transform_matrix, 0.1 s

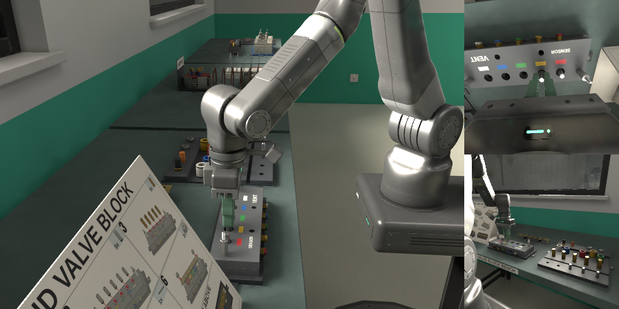R 487 231 890, 0 0 -100, 1 100 0, 11. Base. Camera 413 902 1316, 9 -91 -40, -100 -9 -1
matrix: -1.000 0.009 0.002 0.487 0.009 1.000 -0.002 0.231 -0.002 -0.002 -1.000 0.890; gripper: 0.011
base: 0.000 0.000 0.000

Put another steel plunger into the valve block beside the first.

matrix: -1.000 0.009 0.002 0.487 0.009 1.000 -0.001 0.231 -0.002 -0.001 -1.000 0.883; gripper: 0.000
